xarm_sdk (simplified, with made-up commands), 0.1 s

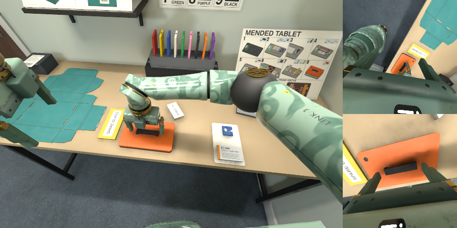R 469 69 47, 0 0 -100, -19 -98 0, 110. L 376 277 265, 1 0 -100, 100 8 1, 110. Base. Head -4 52. Camera 154 -6 537, 62 -5 -78, -7 -100 0
right.set_servo_cartesian([469.3, 68.6, 47.5, -180.0, -0.1, -11.2])
right.set_gripper_position(850)
left.set_servo_cartesian([376.1, 277.2, 265.1, 179.5, 0.3, 94.7])
left.set_gripper_position(850)
base.move(0.0, 0.0, 0.0)
head.move(-4.3, 51.5)

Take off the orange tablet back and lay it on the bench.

right.set_servo_cartesian([470.5, 65.7, 32.9, -180.0, -0.3, -11.2])
left.set_servo_cartesian([375.9, 277.2, 265.2, 179.5, 0.3, 94.7])
head.move(-4.2, 51.5)
